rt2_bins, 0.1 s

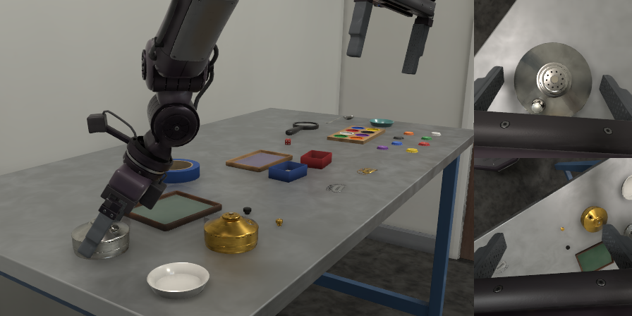R 344 33 1134, 7 23 -97, 32 92 25, 110. L 644 323 879, 45 30 -84, 55 -83 0, 110. Camera 28 767 1184, 61 -75 -25, -78 -63 0

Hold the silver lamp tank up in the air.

0 129 129 127 130 127 125 0 128 128 127 128 128 128 0
